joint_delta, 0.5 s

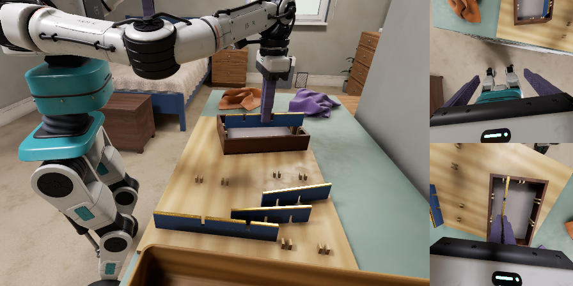R joints 81 33 -68 63 75 -102 -146, 589 -276 101, 0 0 -100, 11 99 0, 4. L joints 118 5 -81 98 -60 96 -83, 301 -50 271, 0 0 -100, 0 -100 0, 128. Torso joints 381. Base. Camera 341 -848 373, 16 85 -50, 98 -18 0

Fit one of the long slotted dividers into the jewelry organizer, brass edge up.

R493503499505499506481496 B500500500
